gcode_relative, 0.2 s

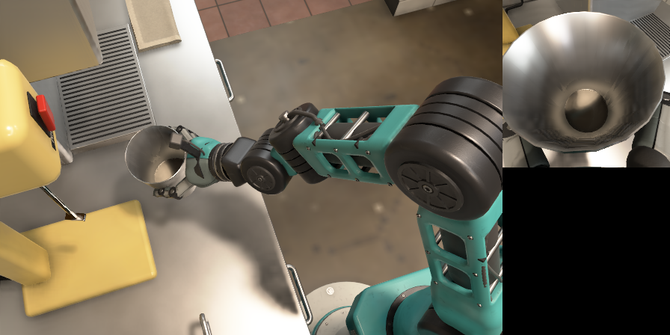R 383 -391 150, 66 -47 -59, -49 -86 13, 83, tips 0 -51 122, 19 45 123, 0 46 123, -19 42 123. Camera 350 -22 924, -12 -38 -92, -95 30 0

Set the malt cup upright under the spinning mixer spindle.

G91 G1 X29.5 Y14.5 Z0.9 A-1.9 B3.1 C-0.9 S67.8
